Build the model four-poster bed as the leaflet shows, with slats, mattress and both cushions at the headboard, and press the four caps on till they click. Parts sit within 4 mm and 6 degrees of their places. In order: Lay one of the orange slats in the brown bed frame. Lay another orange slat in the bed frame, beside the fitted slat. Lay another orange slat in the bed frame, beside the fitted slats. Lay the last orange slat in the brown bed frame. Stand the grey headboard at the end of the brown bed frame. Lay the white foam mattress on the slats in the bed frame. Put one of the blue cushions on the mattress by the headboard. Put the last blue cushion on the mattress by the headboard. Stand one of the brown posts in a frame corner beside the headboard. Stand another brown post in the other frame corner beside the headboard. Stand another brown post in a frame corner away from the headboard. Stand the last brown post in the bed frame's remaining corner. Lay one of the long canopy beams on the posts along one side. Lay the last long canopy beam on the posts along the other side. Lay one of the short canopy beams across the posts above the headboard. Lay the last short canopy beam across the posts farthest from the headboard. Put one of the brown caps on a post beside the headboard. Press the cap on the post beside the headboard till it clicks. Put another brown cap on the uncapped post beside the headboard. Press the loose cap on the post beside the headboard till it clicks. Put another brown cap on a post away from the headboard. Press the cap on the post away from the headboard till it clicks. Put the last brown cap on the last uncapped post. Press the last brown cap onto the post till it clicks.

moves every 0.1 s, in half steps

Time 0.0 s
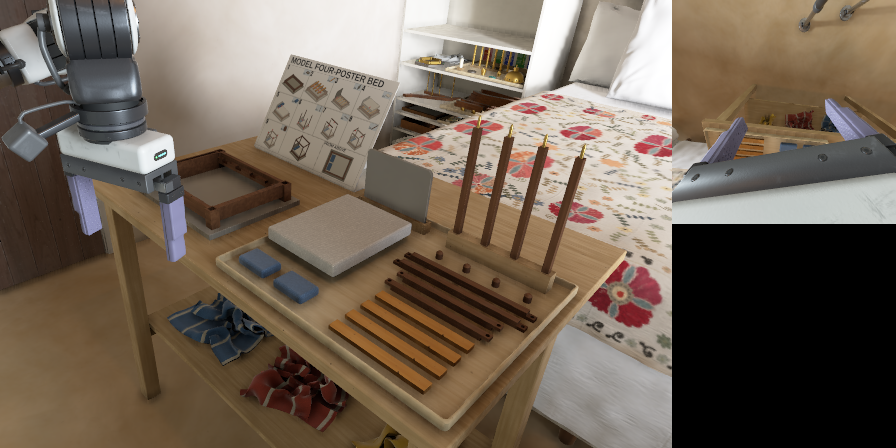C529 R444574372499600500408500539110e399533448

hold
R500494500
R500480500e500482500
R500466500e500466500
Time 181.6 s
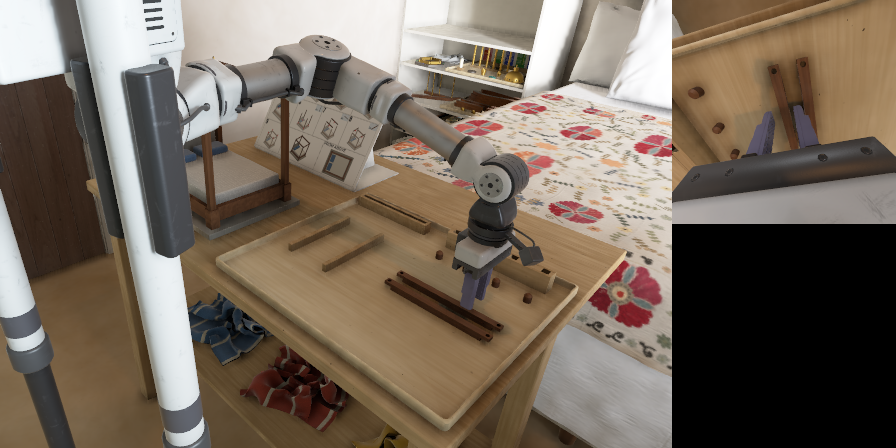C529 R563631425499600500431500428028e493545475

R500534500
R500524500
R500512500
hold
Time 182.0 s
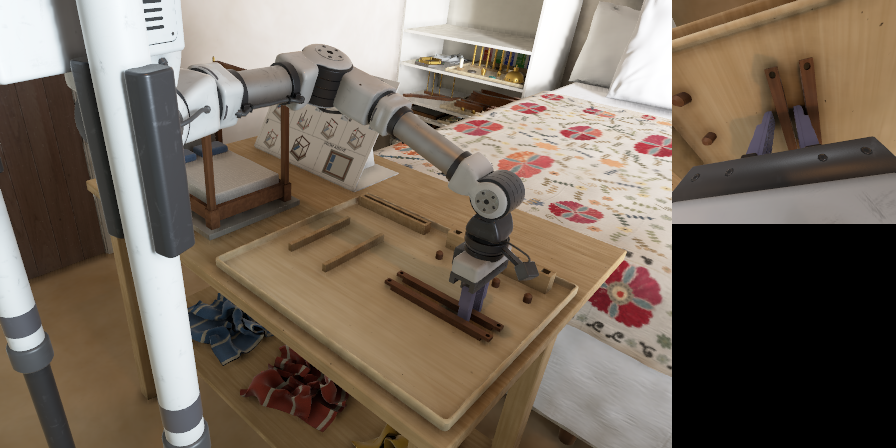C529 R563638425499600500431500428028e494548474

hold
R500500500498500500478
hold
R500500500
hold
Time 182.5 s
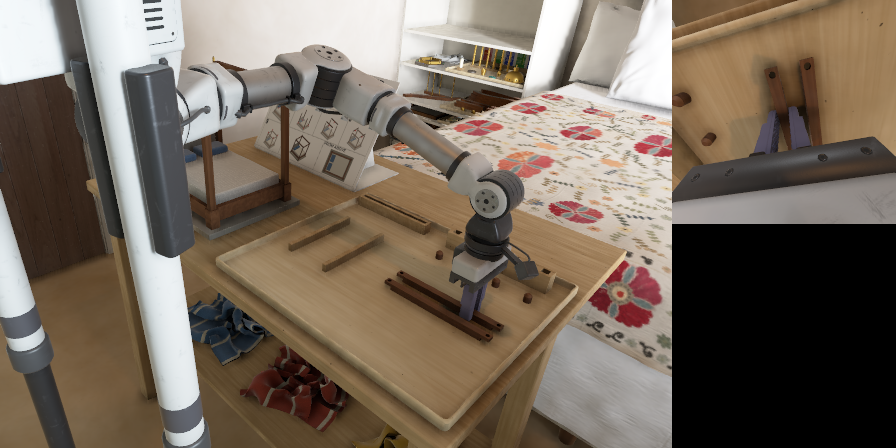C529 R563638425499600500431499428015e494548475

hold
hold
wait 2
R496474502502498500500
R488446509502496500500
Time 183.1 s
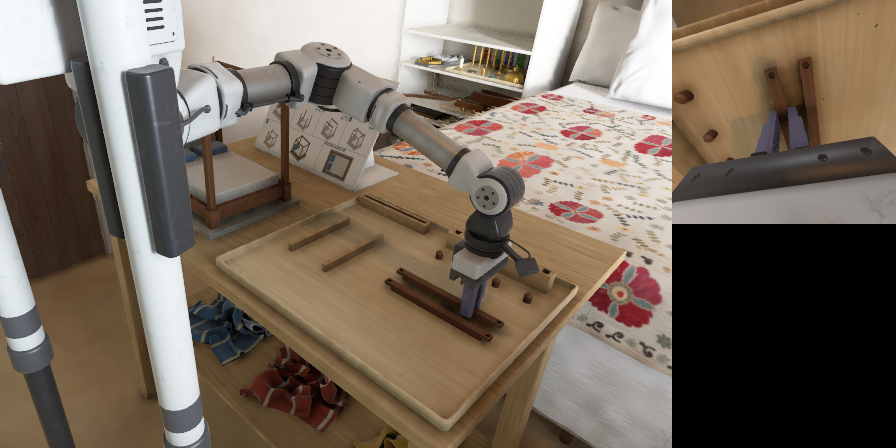C529 R563634425499600500431500427013e493547475

R468428532500490500500
R443426555500484500500e425456548
R426426570500478500500
R418430577500474502500
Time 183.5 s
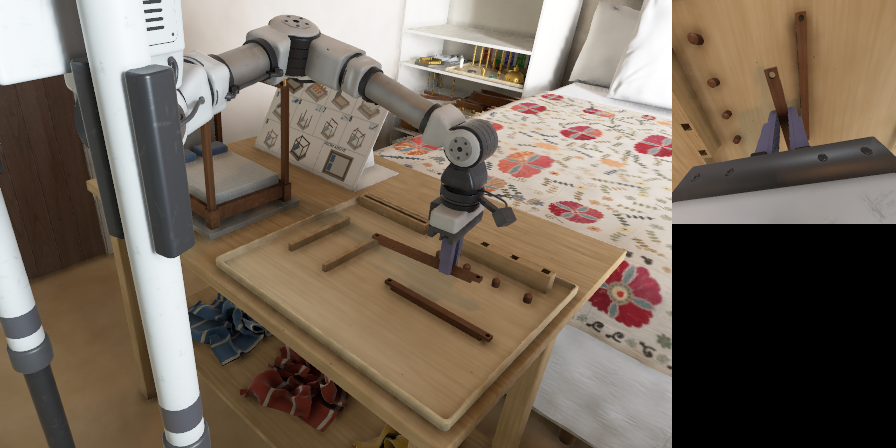C529 R553621435500600500439500421013e480538483

R416432579498474502500
R414432579500474502500
R414432581500474502500
R414432579500474502500
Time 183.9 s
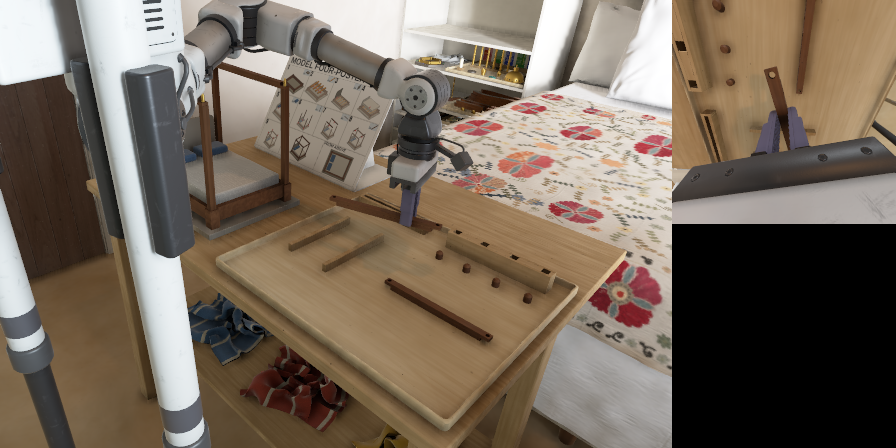C529 R533605453500600500457500410013e456528490

R416432579500474502500
R416430579500474502500
R416430581500474500500
R414432581500474500500e387478484
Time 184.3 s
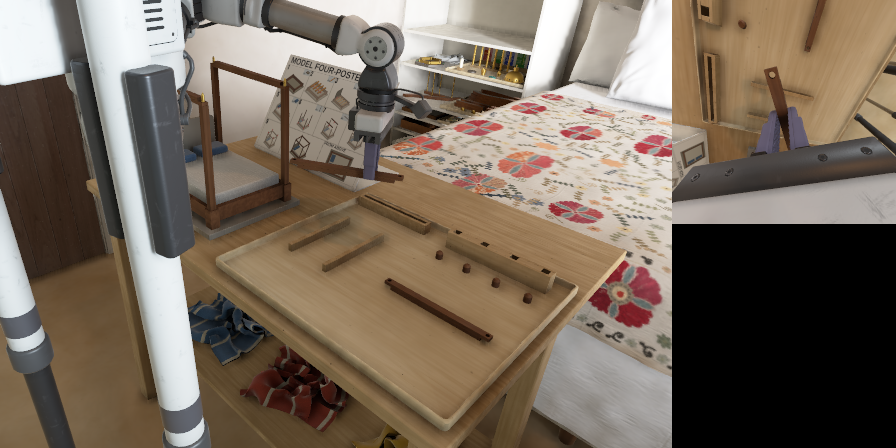C529 R516590469500600500474500403013e431519489

R416432579500474502500e393508488
R416432579500474502500e403510483
R416432579500474502500
R416432581500474502500
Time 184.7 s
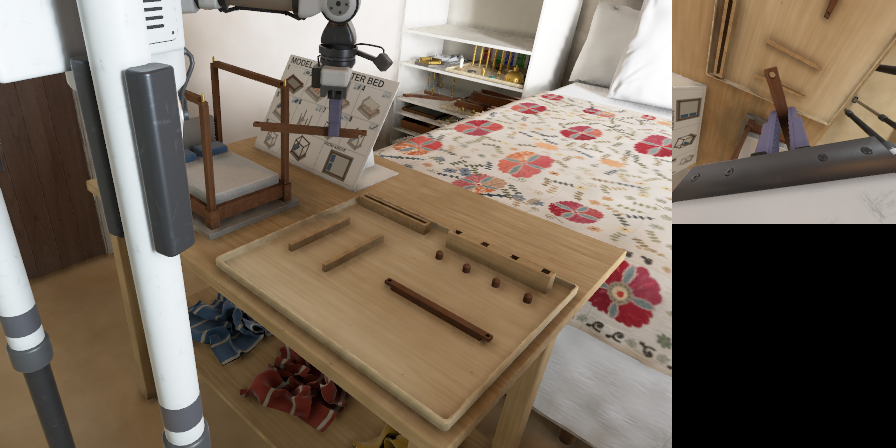C529 R498576485500600500493500400013e410519485

R416432579500474502500
R416432579500476502500
R416436581500474500500
R414444583500474500500
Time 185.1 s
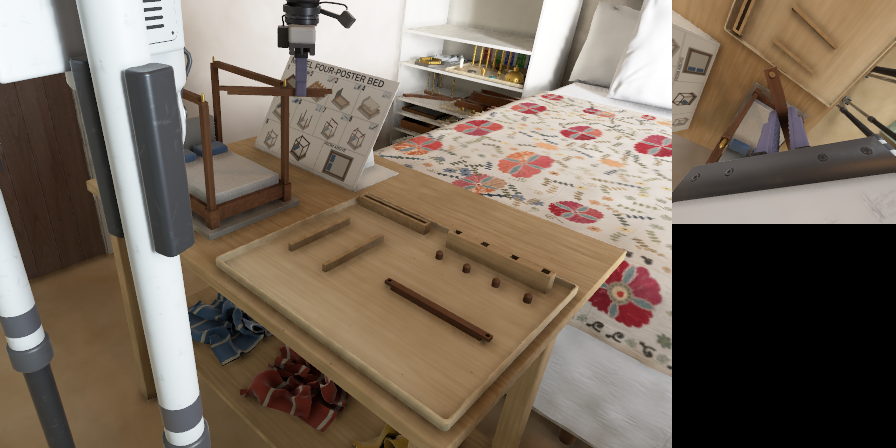C529 R483564500500600499509499400013e396515477

R411456585500472502500
R407468587500472502500
R405482589500470502500
R403492592502470500500
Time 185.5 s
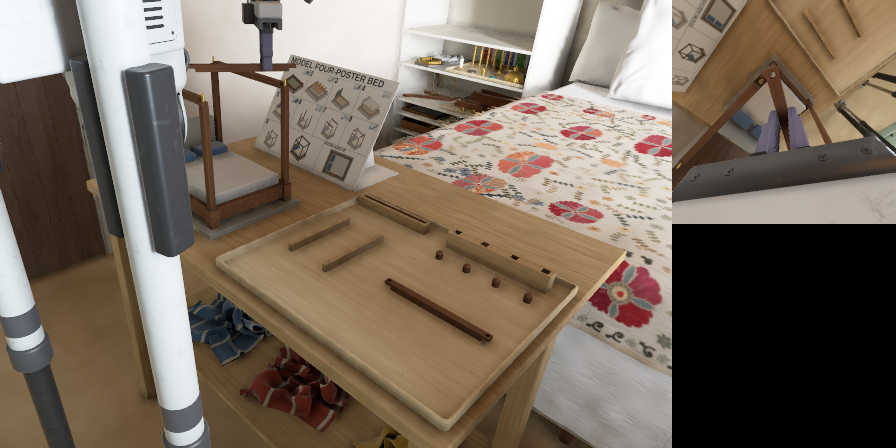C529 R464557518500600499529499404013e388514472

R403498592502470500500
R403500592502470500500
R403502594500470502500
R403502594500470502500
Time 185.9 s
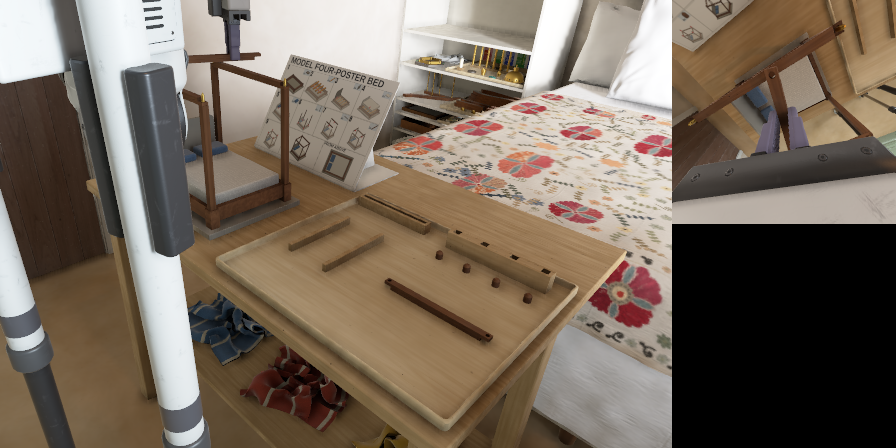C529 R441557539500600498551499414013e385516471

R403502594502472502500e515498509
R405502591502472500500e523498515
R407500589502472500500
R414504583502472502500
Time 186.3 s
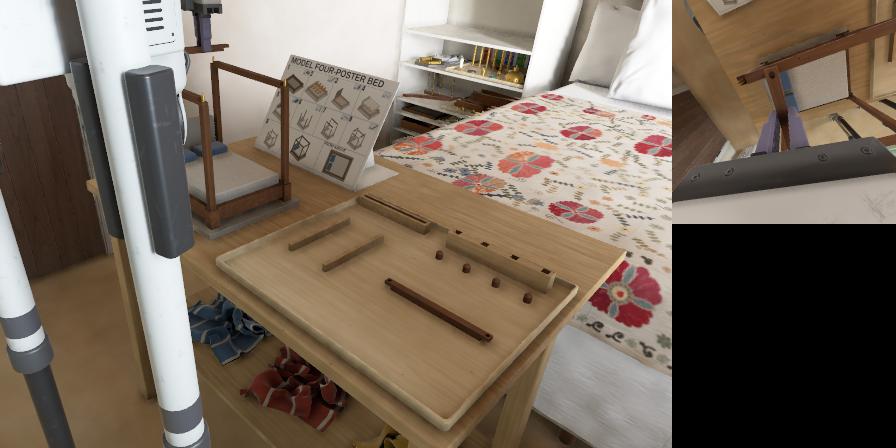C529 R421557557501600498568498426013e389517474

R441516559502482502500
R470526532502490502500
R491524513
R498514504
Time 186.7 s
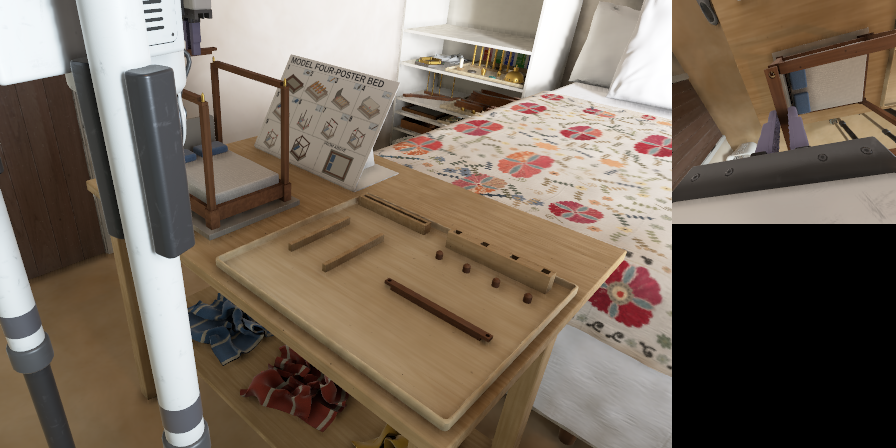C529 R415561563500600499573500431013e393520477

hold
hold
R502502500
hold
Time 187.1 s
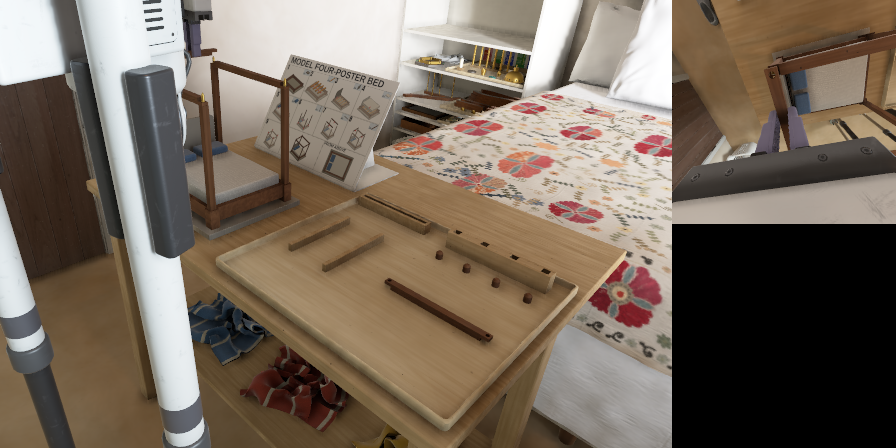C529 R415562563500600499573500431013e393520477

hold
hold
R500508500
R498516502498502500500
R498520502
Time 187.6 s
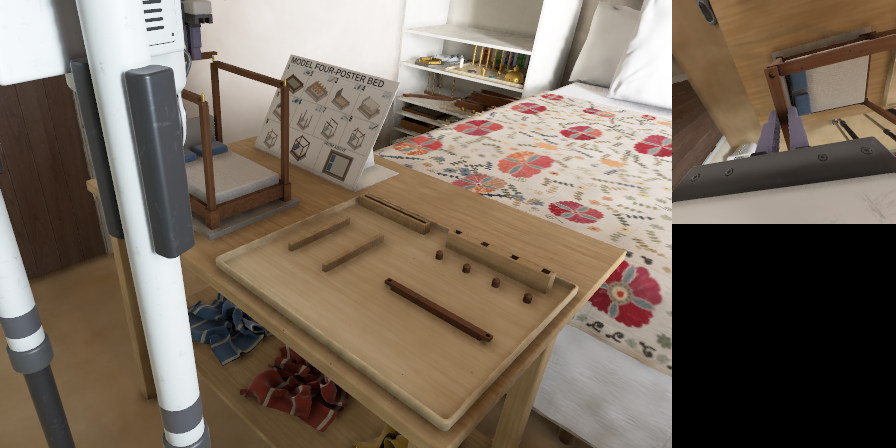C529 R415564563500600499572499431013e393521478

R500516500
R500510500
hold
R500500500
hold
R500500500
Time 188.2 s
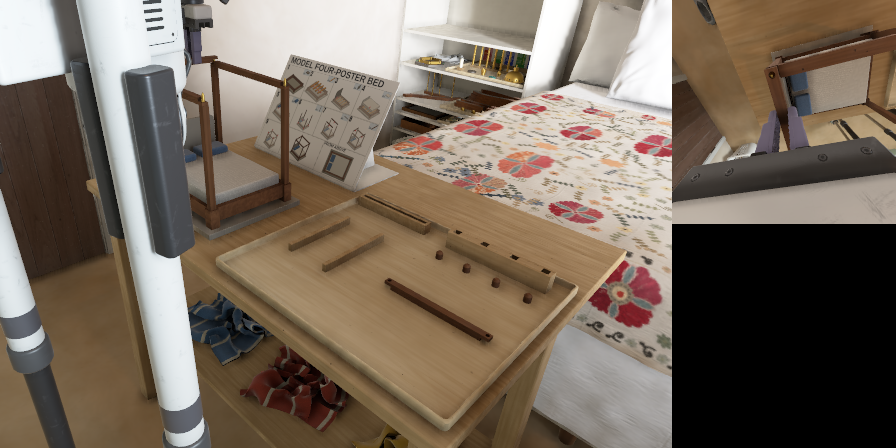C529 R415566563500600499572499431013e392522478

R498510500
R498520502
R498518502500498500500
hold
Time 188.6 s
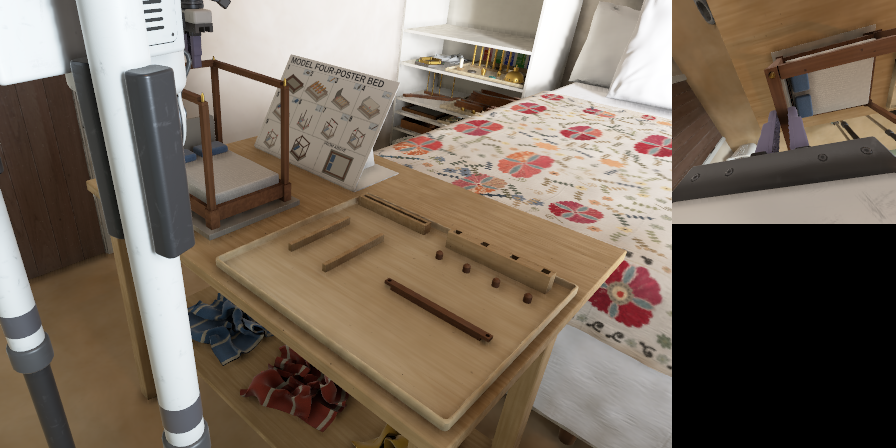C529 R414568564500600499572499431013e392523478

hold
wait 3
R500502498
hold
hold
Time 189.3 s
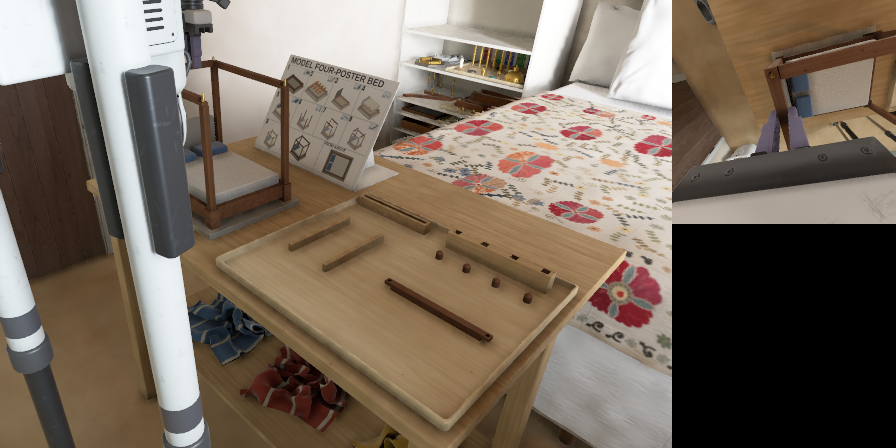C529 R414568563500600499573499431013e391523478

hold
hold
R500502500500500500515
hold
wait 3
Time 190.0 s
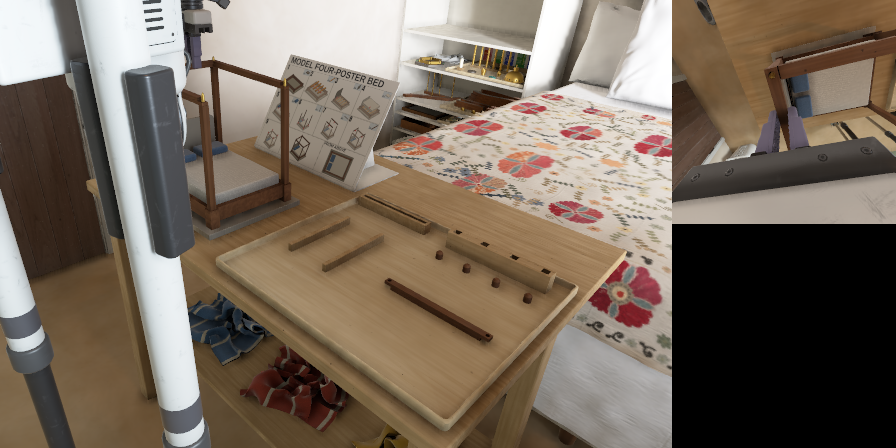C529 R414568563500600499573499431013e391523478

hold
hold
hold
hold
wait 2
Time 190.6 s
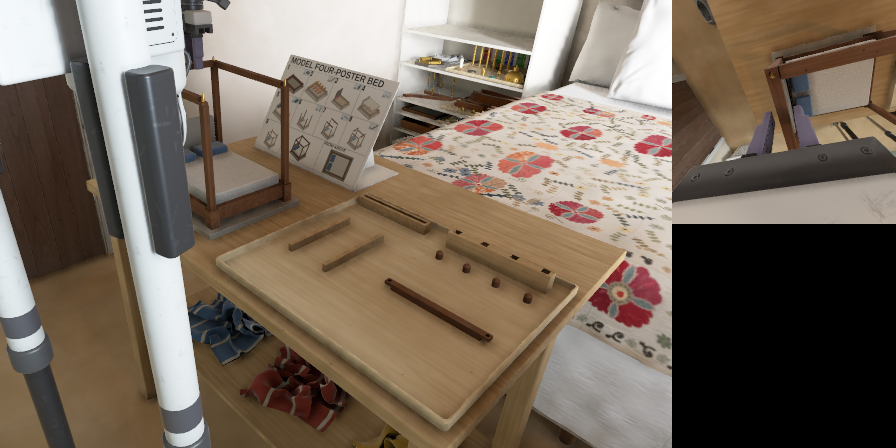C529 R414569563500600499573499431028e391524478

hold
R502472498
R508450492500504500500
R532452468500510500500
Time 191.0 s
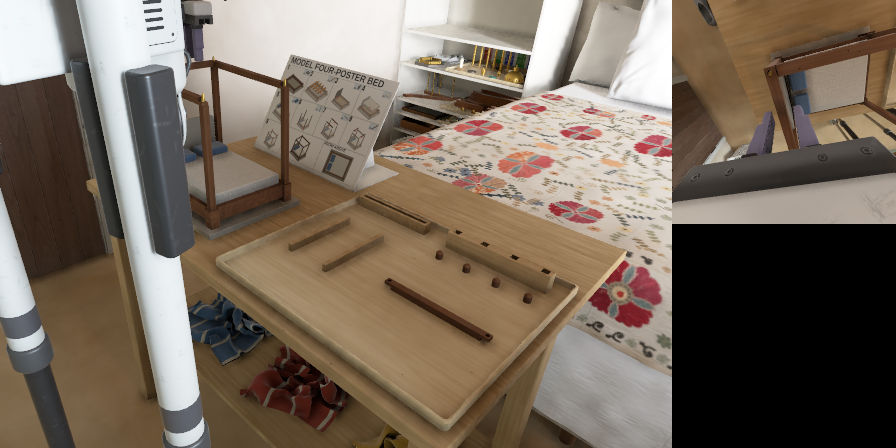C529 R416562562500600499571499430028e392521477

R557474443500518500500
R576498420500524500500
R585516409500526500500
R591530405498528500500
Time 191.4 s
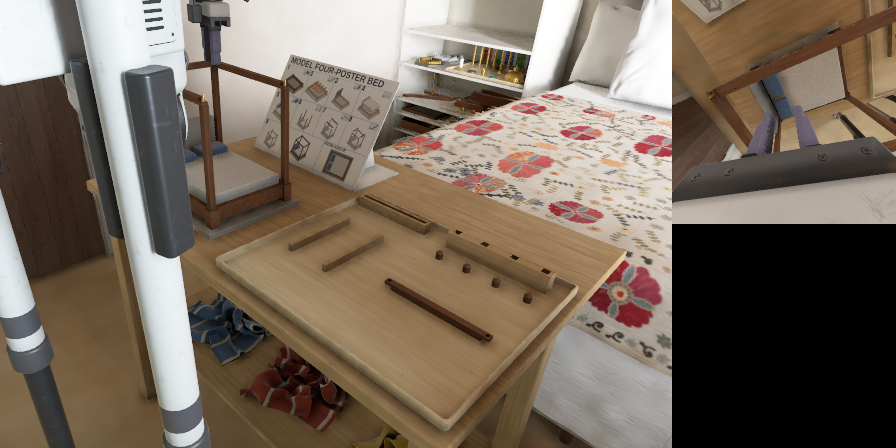C529 R431562546499600500559500419028e385518471

R593536405498530500500
R593538407498530500500
R593536407500528498500
R593536407500528498500
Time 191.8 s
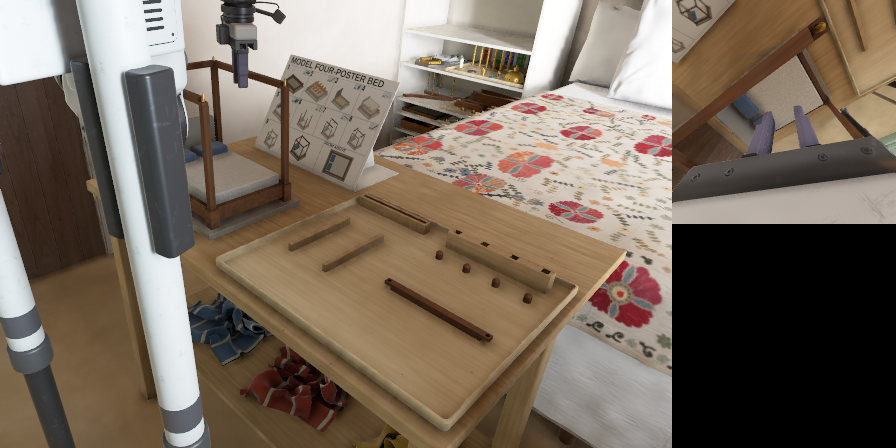C529 R448569529499600500543500410028e382519469

R591538405498528498500
R591538405498530498500
R593538407498530498500
R593538407500528500500
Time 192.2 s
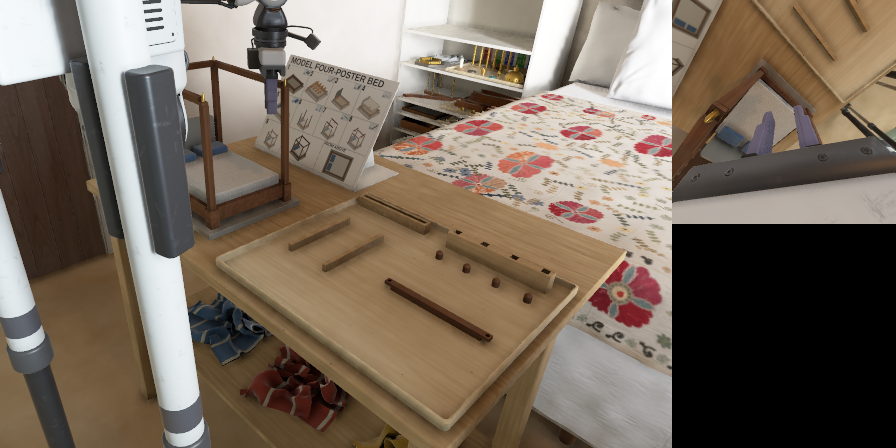C529 R469577508499600500521500402028e385520472

R591540407500528500500
R589540407498530500500
R589540409498530498500
R589542409500528498500
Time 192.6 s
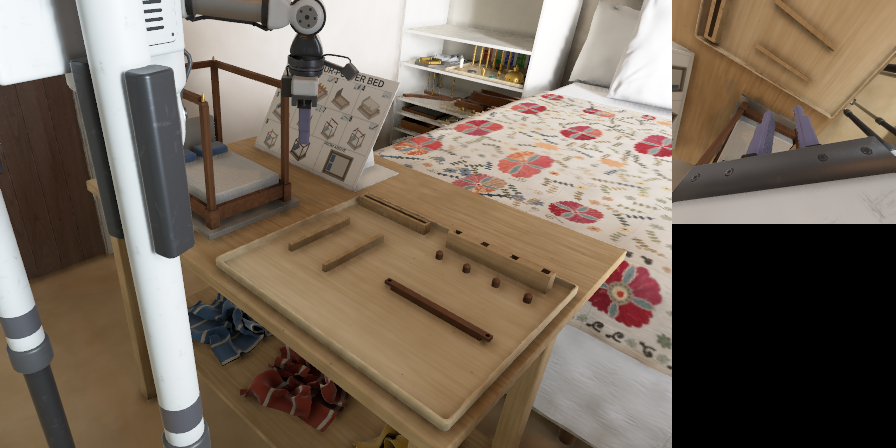C529 R488586489499600500500500400028e396521480

R589542407500528498500
R589542409500528500500
R589540409498528500500
R589540409498528498500
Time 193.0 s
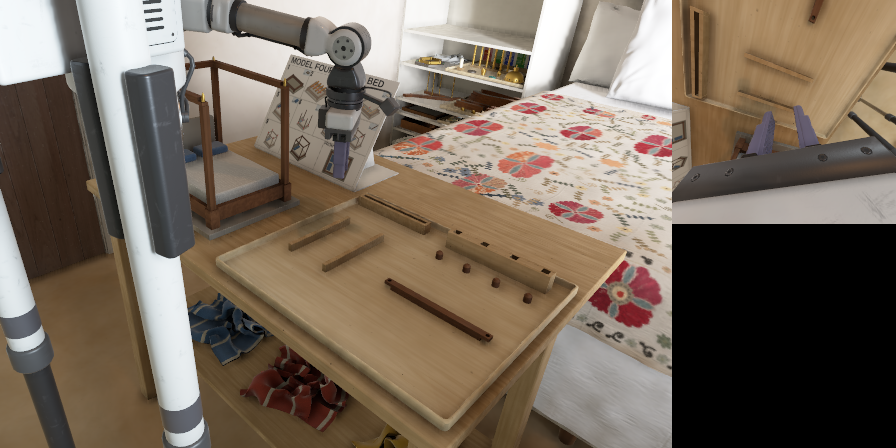C529 R507594470499600500480499402028e417523488

R589540407500528498500e620526525
R589542409500528498500
R589542409500528500500
R589540409500528500500
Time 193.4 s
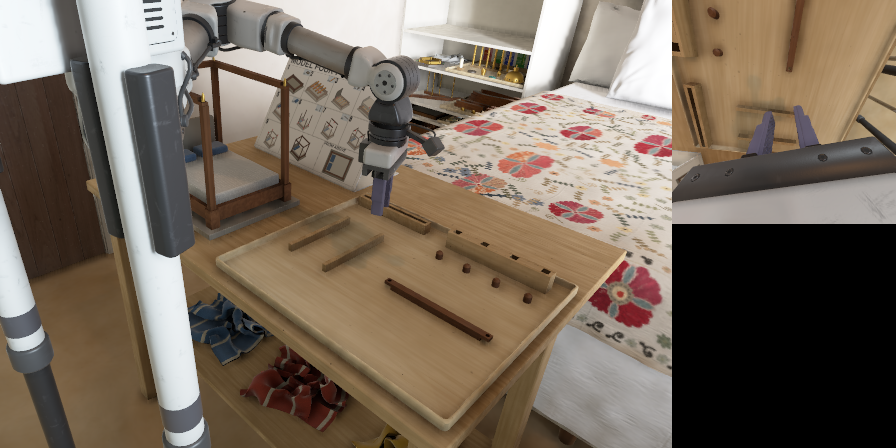C529 R525603451499600500461500408028e443528492

R591540409500530498500
R591540409498530498500
R589540409500528498500
R587540409500528498500
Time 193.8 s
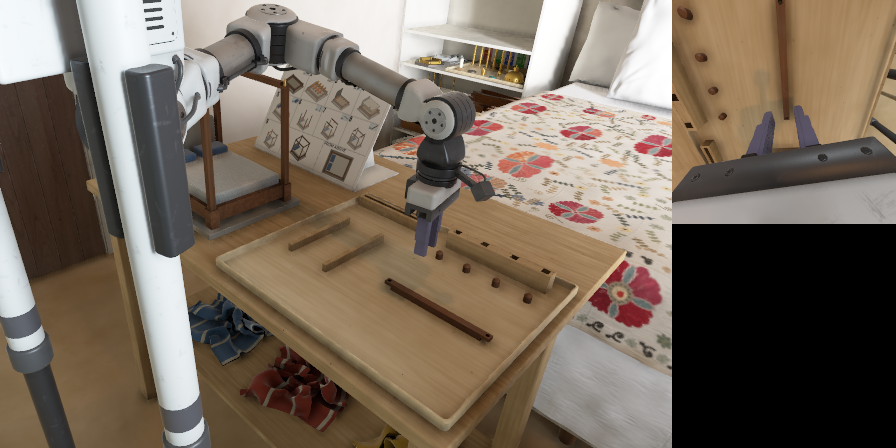C529 R544612432499600500442500418028e470534487

R583538415500526498500
R564530434500520500500
R544520458500514500500
R525510477500508498500
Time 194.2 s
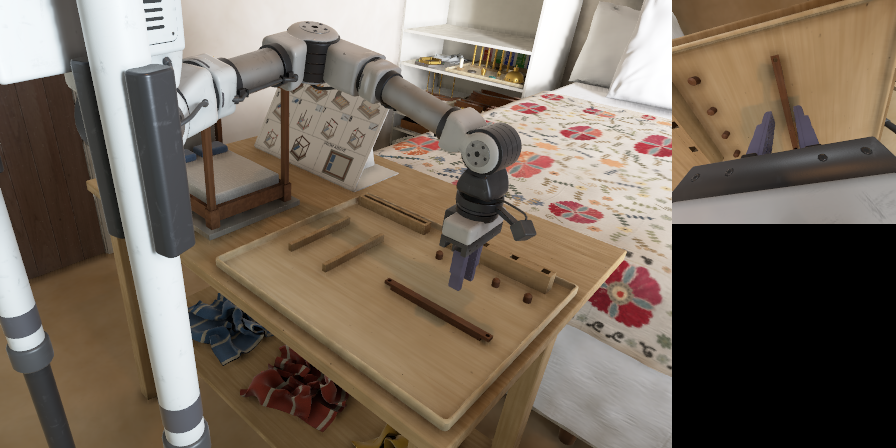C529 R556618419499600500432499427028e489539478

R513504487
hold
R502500500
hold
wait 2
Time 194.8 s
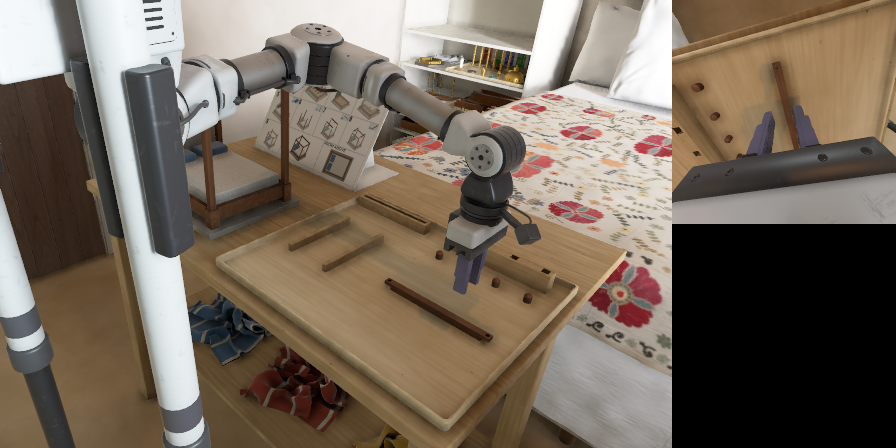C529 R557618418499600500431500427028e490540477

hold
R500520500500502500500
R500542498
R500562498
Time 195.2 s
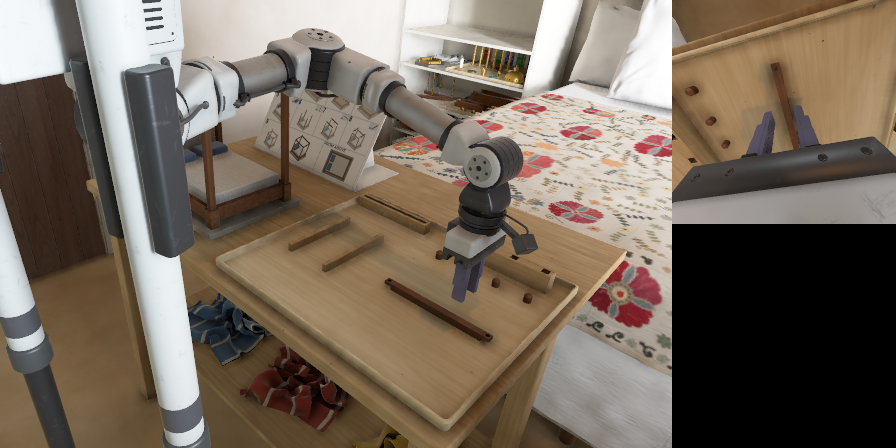C529 R557623418499600500431500428028e491542477

R500570500
R500564500
R500550500
R500534500
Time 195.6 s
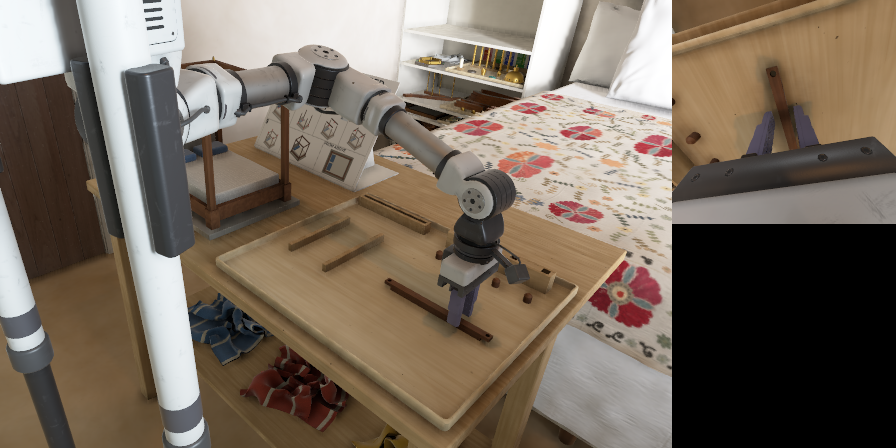C529 R557635418499600500431500428028e492549476

R500524500
hold
R500504500
hold
R500500500500500500478
hold
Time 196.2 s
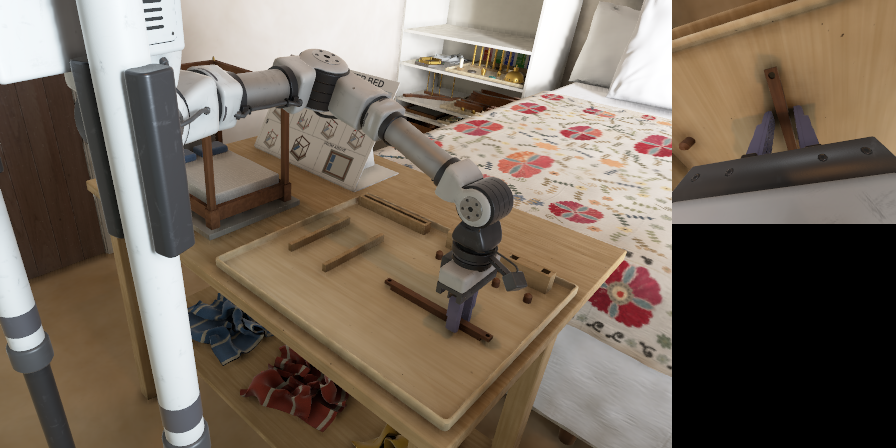C529 R557638418499600500431500428028e493550475

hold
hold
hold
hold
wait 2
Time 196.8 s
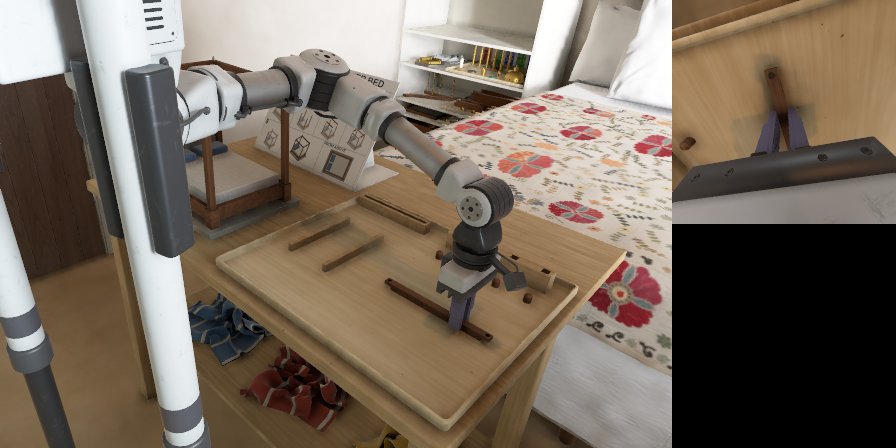C529 R557638418499600500431500428013e493550475

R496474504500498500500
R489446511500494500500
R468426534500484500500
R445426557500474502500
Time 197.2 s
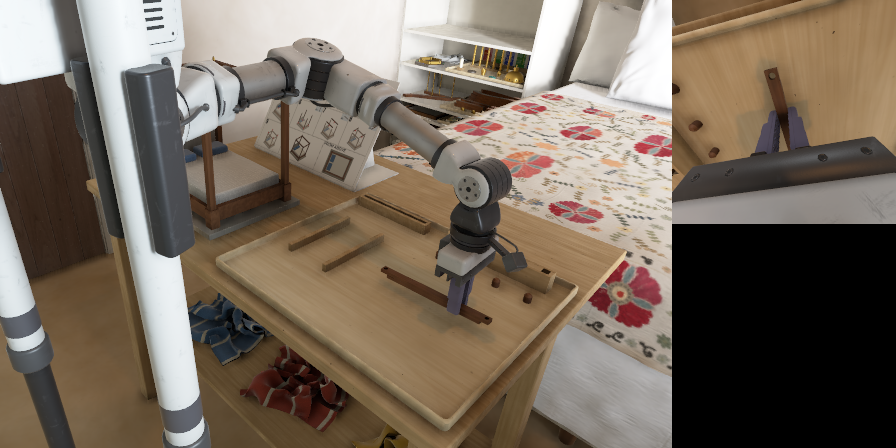C529 R555631420500600500433500426013e488545478

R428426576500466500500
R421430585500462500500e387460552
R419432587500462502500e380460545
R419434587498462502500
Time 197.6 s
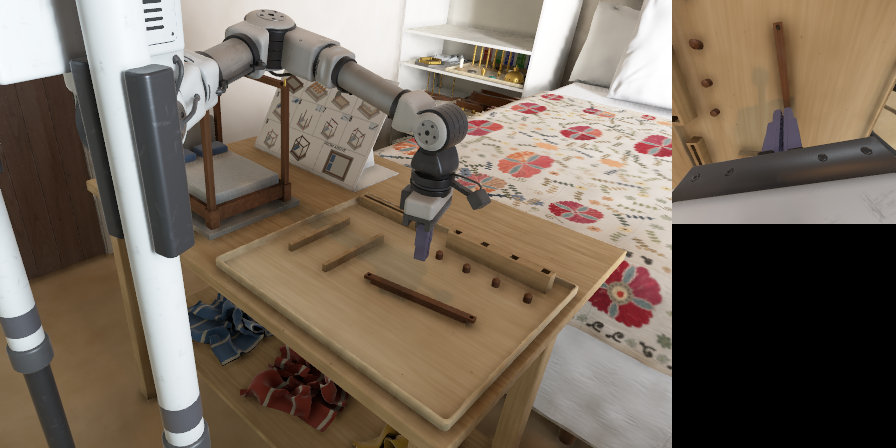C529 R538614437500600500456500410002e466535489

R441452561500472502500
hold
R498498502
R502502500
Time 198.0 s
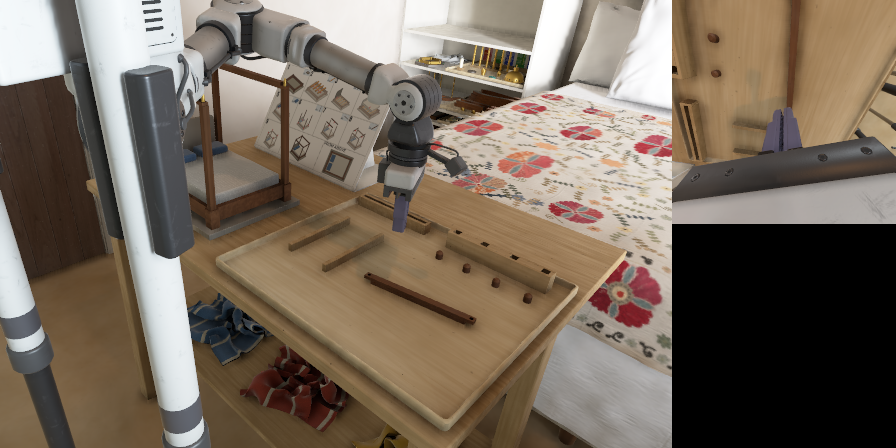C529 R531608445500600500467500406002e455531491

hold
R502502496500502500500
R521510481500508500500
R544522462500516500526
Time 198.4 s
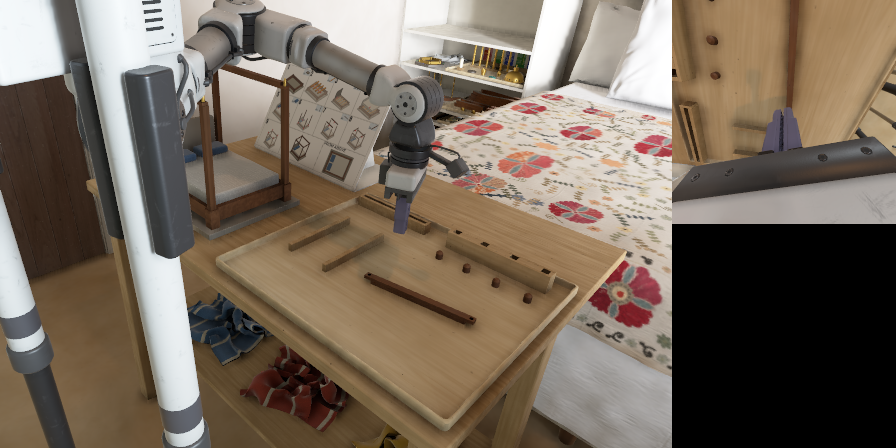C529 R531608445499600500466500406002e457532491

R569534438500526500500
R580540425500532500500
R568534434500528500500
R548524455500518500500
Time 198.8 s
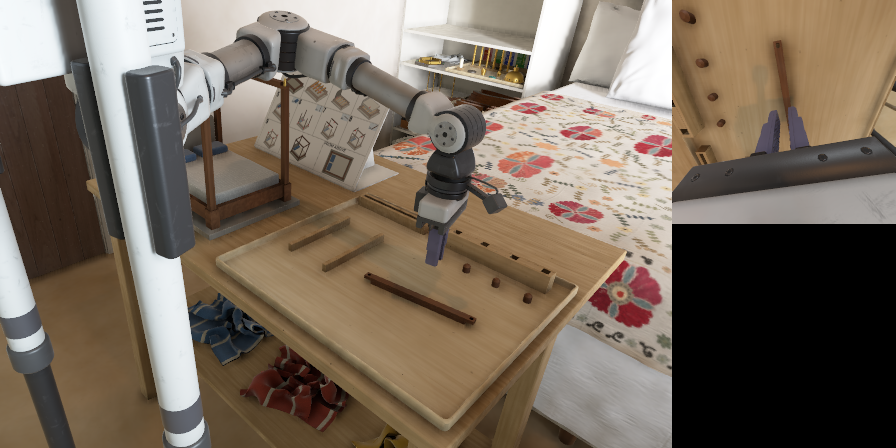C529 R547616430499600500448499415021e477537484

R529514474500510498500
R515508487500506498500
R506504494
R502500498
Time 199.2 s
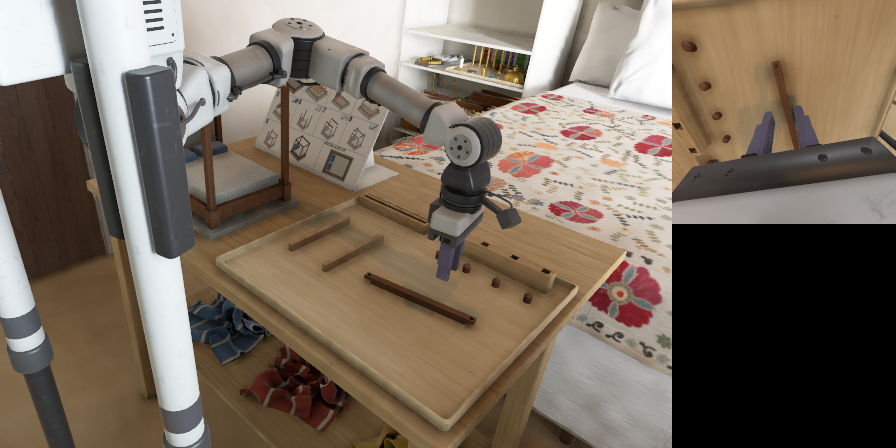C529 R551618427499600500443500418028e482539482

hold
hold
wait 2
R500522500
R500544500
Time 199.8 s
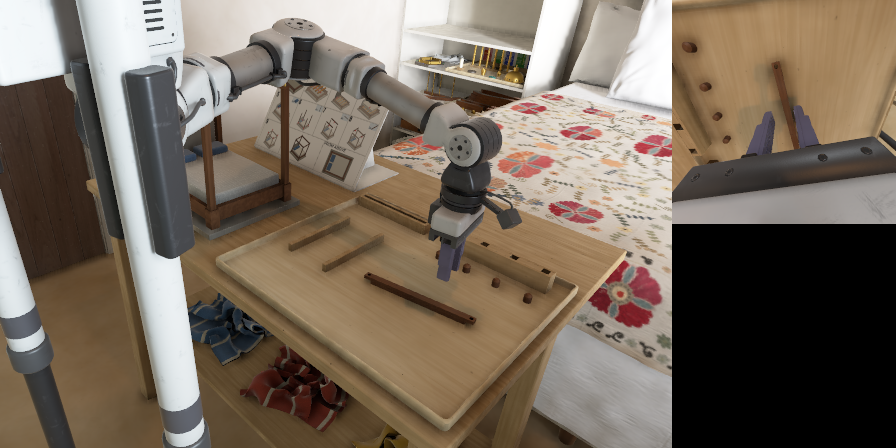C529 R551618427499600500443500418028e482539482

R500564502
R502568502
R500564500
R500550500
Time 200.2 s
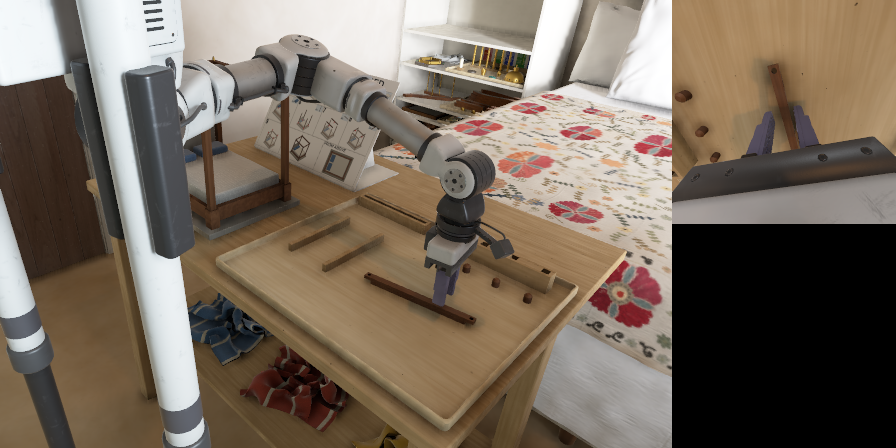C529 R551632427499600500443500418028e484546481

R500536500
R502524500
R500512500
hold
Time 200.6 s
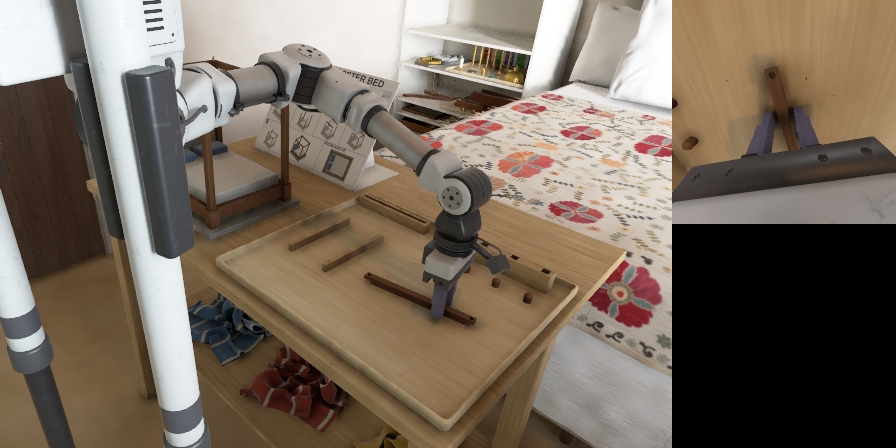C529 R551638427499600500443500418028e485549481

hold
R500500500500500500478
hold
hold
hold
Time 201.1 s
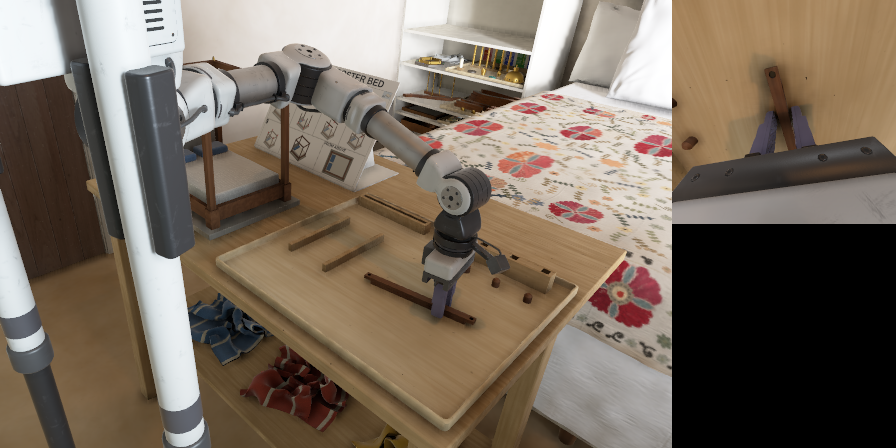C529 R551638427499600500443500418015e485550481

hold
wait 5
R502498500
hold
hold
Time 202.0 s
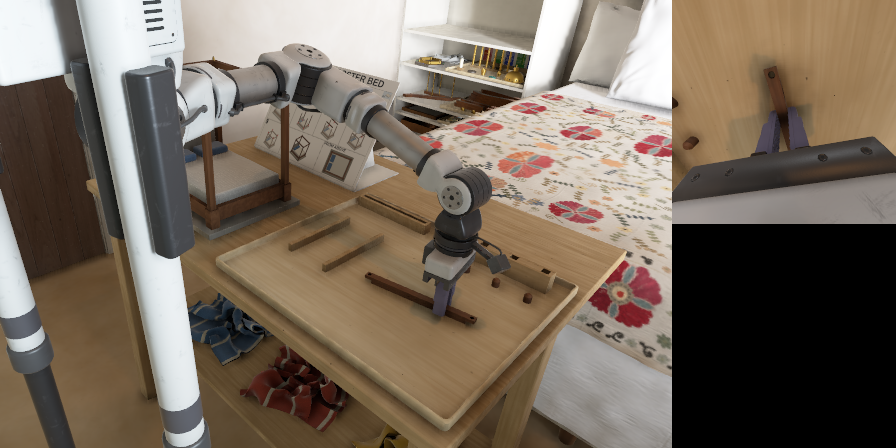C529 R551638427499600500443500418013e485549481

hold
R496474502
R490448509500496500500
R471428528500488500500
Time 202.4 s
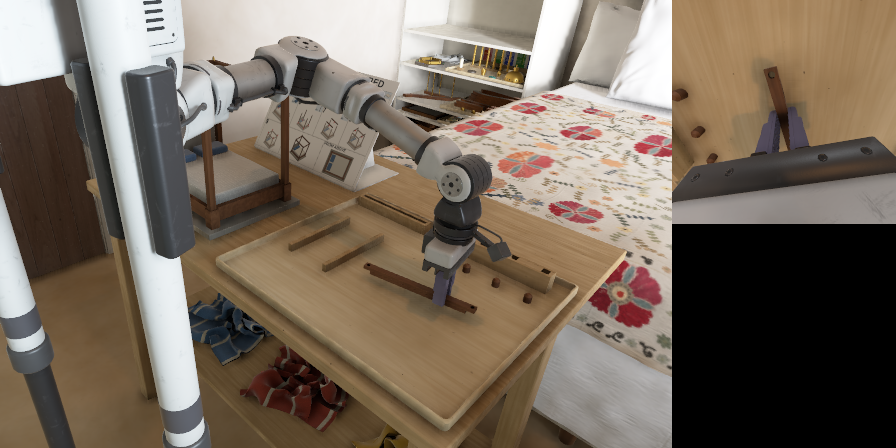C529 R550633428500600500444500417013e483546482

R453424549500478502500
R436424566500470502500
R426428576498466502500
R420430581500464502500
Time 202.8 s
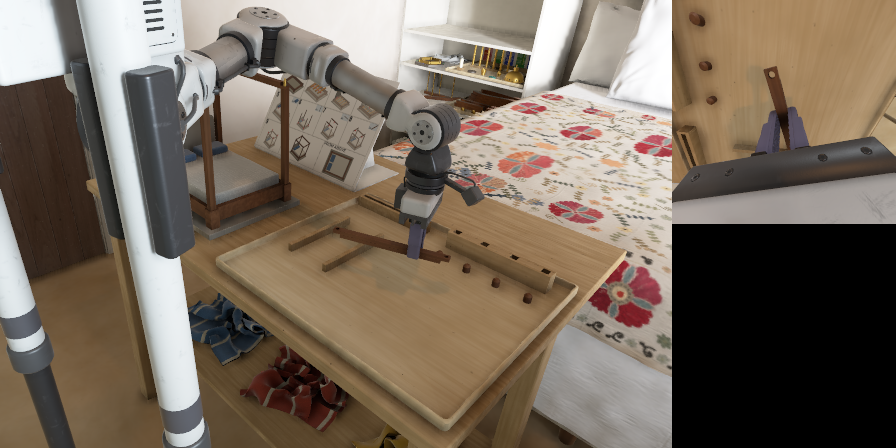C529 R536615442499600500464499407013e466536489

R422432578500464502500
R422432578500464502500e385462512
R422432580500464502500
R422432580500464502500
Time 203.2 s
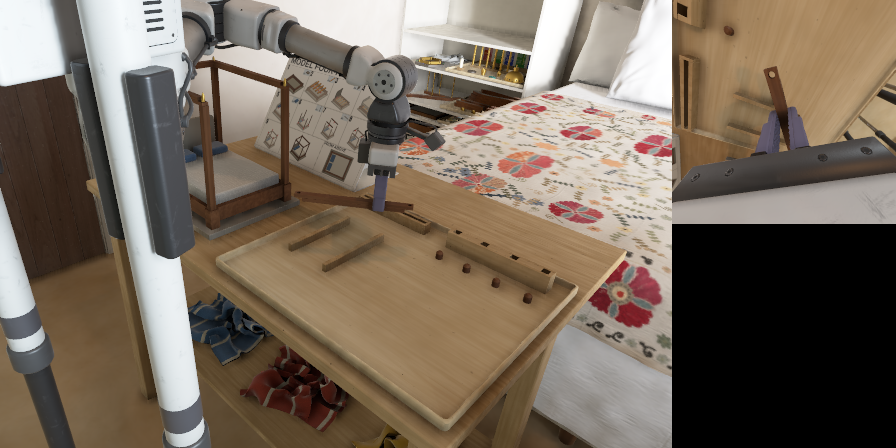C529 R522603456499600500486499401013e441527492

R422430578500464502500
R422432578500464502500
R422432578500464502500
R424432580498464502500
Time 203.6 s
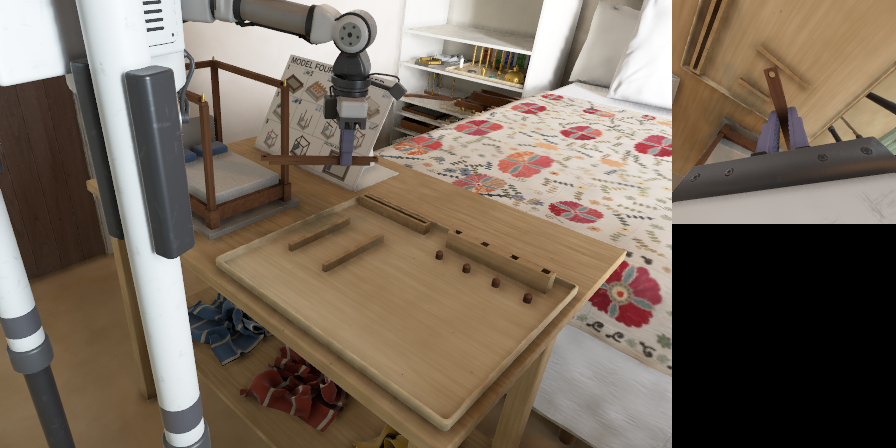C529 R504586475498600499515499401013e418520488

R424430578498464502500e414494473
R424430578500464502500e425514478
R422432578500464502500
R424432580500464502500
